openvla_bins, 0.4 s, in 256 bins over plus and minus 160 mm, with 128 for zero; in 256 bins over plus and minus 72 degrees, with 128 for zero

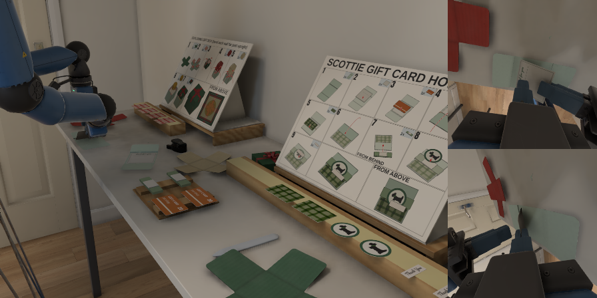R -433 -60 1338, -43 25 87, 28 95 -13, 0. L -458 -91 1371, 0 94 35, 51 30 -80, 0. Base. Camera 452, -1 -94 -35

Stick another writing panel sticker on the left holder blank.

129 144 133 128 128 128 1 127 156 141 128 128 127 0 128 128 128
